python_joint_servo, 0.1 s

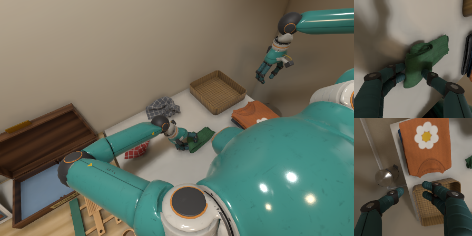R joints 132 109 -119 126 104 -83 -43, 323 -389 1021, -1 -1 -100, 18 98 -1, 37, tips 0 -27 145, 12 27 146, -12 27 146. L joints 77 54 -85 116 -89 48 -38, 330 35 826, -17 -47 -87, -28 -82 50, 32, tips 0 26 146, 12 -24 147, -12 -24 147. Torso joints 474. Base. Camera 1 254 1545, 55 -27 -79, -53 -85 -8
right.servo_j([2.298, 1.909, -2.076, 2.205, 1.813, -1.450, -0.747])
right.gripper.move(0.037)
right.move_thumb(0.000, -0.027, 0.145)
right.move_index(0.012, 0.027, 0.146)
right.move_middle(-0.012, 0.027, 0.146)
left.servo_j([1.344, 0.948, -1.488, 2.026, -1.548, 0.835, -0.663])
left.gripper.move(0.032)
left.move_thumb(0.000, 0.026, 0.146)
left.move_index(0.012, -0.024, 0.147)
left.move_middle(-0.012, -0.024, 0.147)
torso.move(0.474)
base.move(0.000, 0.000, 0.000)

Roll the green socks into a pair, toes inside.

left.servo_j([1.343, 0.948, -1.487, 2.025, -1.547, 0.834, -0.665])
left.gripper.move(0.023)
left.move_thumb(0.000, 0.021, 0.146)
left.move_index(0.012, -0.019, 0.147)
left.move_middle(-0.012, -0.019, 0.147)
